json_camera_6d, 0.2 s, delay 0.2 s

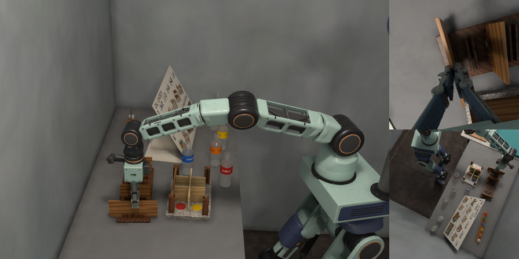R -206 252 1579, -4 86 52, -3 -52 85, 5. Base. Camera 1110, 4 -86 -51
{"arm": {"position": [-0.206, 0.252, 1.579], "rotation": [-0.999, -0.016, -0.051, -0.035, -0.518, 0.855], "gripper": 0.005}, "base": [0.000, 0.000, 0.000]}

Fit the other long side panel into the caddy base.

{"arm": {"position": [-0.201, 0.218, 1.564], "rotation": [-0.995, 0.016, -0.103, -0.096, -0.518, 0.850], "gripper": 0.000}, "base": [0.000, 0.000, 0.000]}
